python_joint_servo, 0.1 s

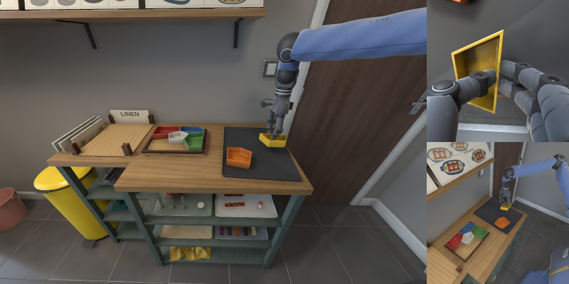R joints 136 49 -133 105 -81 30 153, 703 -418 99, -8 3 -100, 95 -30 -8, 0, tips 0 -11 176, 15 10 177, -15 9 178. Torso joints 504. Base. Head -11 34. Camera 142 -24 479, 81 -15 -56, -19 -98 -1
arm.servo_j([2.379, 0.863, -2.315, 1.827, -1.408, 0.523, 2.673])
arm.gripper.move(0.000)
arm.move_thumb(0.000, -0.011, 0.176)
arm.move_index(0.015, 0.010, 0.177)
arm.move_middle(-0.015, 0.009, 0.178)
torso.move(0.504)
base.move(0.000, 0.000, 0.000)
head.move(-0.187, 0.591)

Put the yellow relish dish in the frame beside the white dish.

arm.servo_j([2.413, 0.753, -2.354, 1.831, -1.357, 0.585, 2.455])
arm.move_thumb(0.000, 0.014, 0.163)
arm.move_index(0.015, -0.008, 0.169)
arm.move_middle(-0.015, -0.011, 0.169)
